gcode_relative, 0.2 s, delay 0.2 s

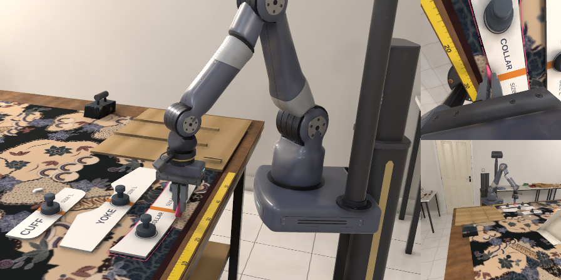R 389 190 33, 1 1 -100, 96 -30 1, 6. Base. Camera 381 1291 614, -5 -94 -35, -100 4 4

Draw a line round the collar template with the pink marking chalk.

G91 G1 X-2.9 Y-9.0 Z0.0 A0.0 B0.0 C0.0 S5.3
